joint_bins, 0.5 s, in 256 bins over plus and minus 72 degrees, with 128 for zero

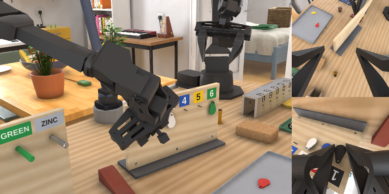R joints 33 29 84 41 86 -159, 346 -126 99, -55 42 -72, -10 -89 -44, 23. L joints 45 -16 118 21 41 154, 303 157 216, 26 -60 -76, -88 -47 7, 66. Camera 847 -529 402, -74 60 -32, 64 77 -3

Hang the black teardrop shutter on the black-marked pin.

129 126 130 128 128 128 49 128 128 128 128 128 128 255
